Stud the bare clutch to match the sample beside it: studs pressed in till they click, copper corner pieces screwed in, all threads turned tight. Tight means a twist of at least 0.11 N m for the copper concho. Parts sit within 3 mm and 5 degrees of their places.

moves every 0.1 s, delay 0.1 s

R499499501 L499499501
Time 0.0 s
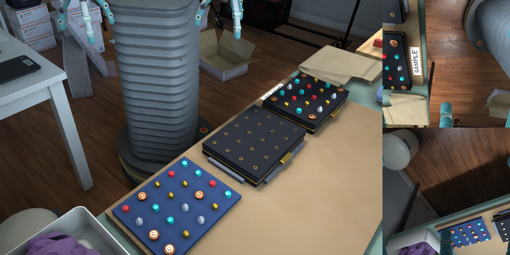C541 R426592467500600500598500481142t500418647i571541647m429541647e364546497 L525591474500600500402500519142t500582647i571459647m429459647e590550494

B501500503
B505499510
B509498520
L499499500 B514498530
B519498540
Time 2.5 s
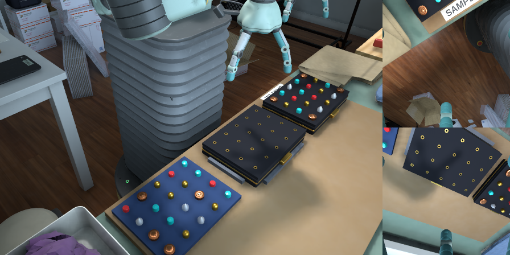C541 R538592414500600500571500570142t500418647i571541647m429541647e478546380 L589591500500600500429500430142t500582647i571459647m429459647e609550565

hold
hold
hold
hold
hold
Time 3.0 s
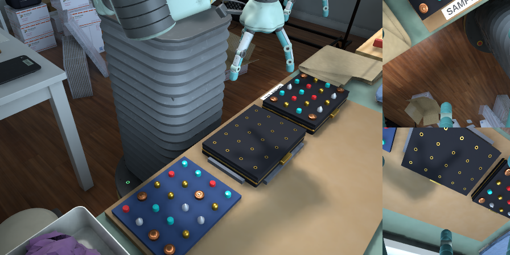C541 R538591414500600500571500570142t500418647i571541647m429541647e478546380 L589591500500600500429500430142t500582647i571459647m429459647e609550565

hold
hold
hold
hold
hold
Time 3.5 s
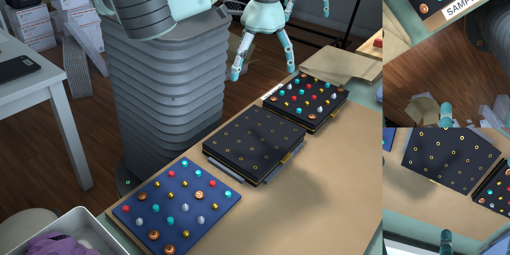C541 R538592414500600500571500570142t500418647i571541647m429541647e478546380 L589591500500600500429500430142t500582647i571459647m429459647e609550565

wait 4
R489502493t500507500i494497500m506497500
R479505485500499500500t500512500i490494500m510494500
R465511474t500511500i490494500m510494500
R456515467500498500500t500509499i491495499m509495499
R449518462t500506500i491495500m509495500
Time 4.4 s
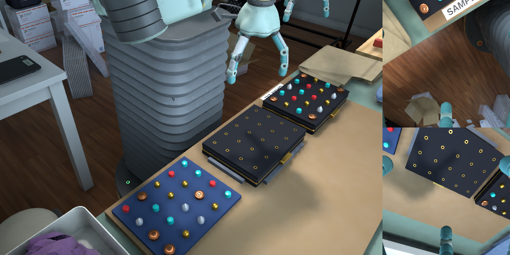C541 R532594409500600500571500571124t500430647i561535647m439535647e468548376 L589591500500600500429500430142t500582647i571459647m429459647e609550565

R447520460t500505500i490495500m510495500
R446522460500499500500t500505500i490494500m510494500
R447523461500498500500t500507500i490494500m510494500
R448524461t500508500i491494500m509494500
R448526461t500508500i496498500m504498500
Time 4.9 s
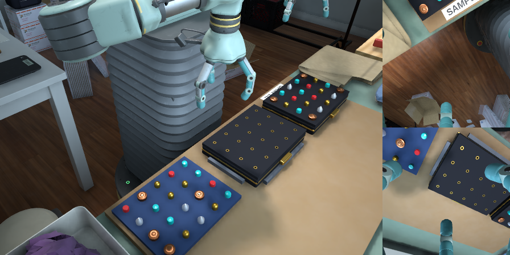C541 R511602394500600500569500572096t500439647i546527647m454527647e442554372 L589591500500600500429500430142t500582647i571459647m429459647e609550565

R449527461500499500500t500508500i496498500m504498500
R449528463500498500500t500508500i498499500m502499500
R452529465t500502500i492495499m508495499
R457527468499498500500t500520497i471483492m529483492
R462526472t500506499i493496499m507496499
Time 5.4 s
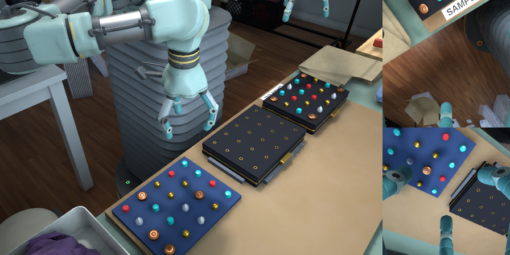C541 R491613380500600501568499574077t500449647i539522646m461522646e419560376 L589591500500600500429500430142t500582647i571459647m429459647e609550565

R467523476t500499500i507504501m493504501
R473520480499499500500t500492501
R477517484
R482514488500498500500i505503500m495503500
R487510491
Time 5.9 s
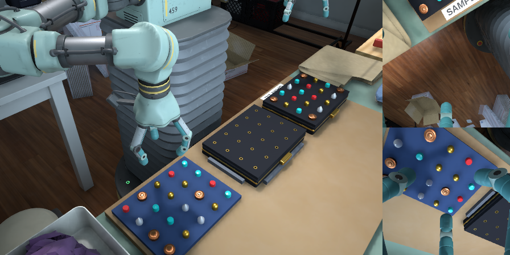C541 R479622371500600500566500575077t500453646i540523647m460523647e409563379 L589591500500600500429500430142t500582647i571459647m429459647e609550565

R492506495
hold
hold
hold
hold
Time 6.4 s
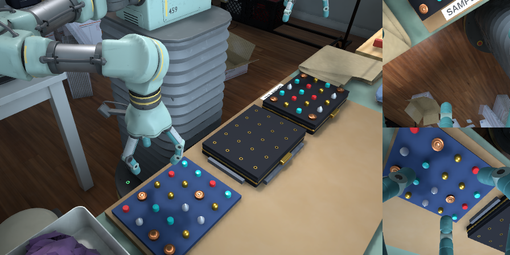C541 R477625369500600500565500576080t500452646i542524646m458524646e407564380 L589591500500600500429500430142t500582647i571459647m429459647e609550565

hold
R499498501
R499497502
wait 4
R500501496500478500500t500508495i493496495m507496495
R500504490500455500500t500512491i490494491m510494491
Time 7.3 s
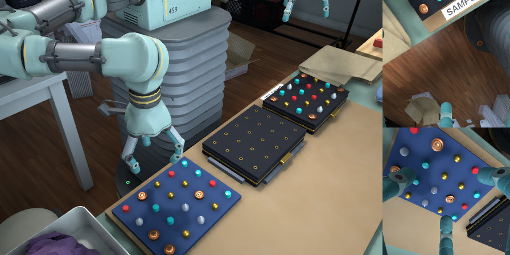C541 R477624370500600500565500576079t500453646i542524646m458524646e407564380 L589591500500600500429500430142t500582647i571459647m429459647e609550565

R501509482500437500500t500512490i489494490m511494490
R501512476499429500500t500513490i489494490m511494490
R501515472499427500500t500509494i490494494m510494494e510497496 Le500499499
R501515471499426500500i491495497m509495497
R501516471500426500500i498499499m502499499
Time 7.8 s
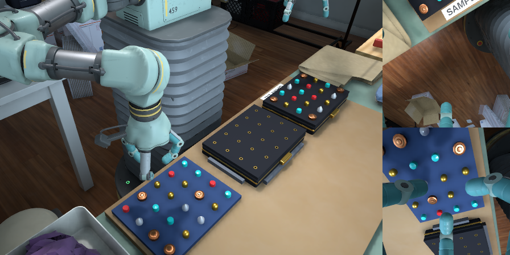C541 R477629362500600500487500599041t500472633i525514633m475514633e409563379 L589591500500600500429500430142t500582647i571459647m429459647e609550565

R501517471500426500500t500502500i497498500m503498500
R501518472500425500500t500501501i499499499m501499499
R501519472499425499500t500502500i488493494m512493494
R501520474499425499500t500503500i499499500m501499500
R500521475499426499500t500509495i491495495m509495495
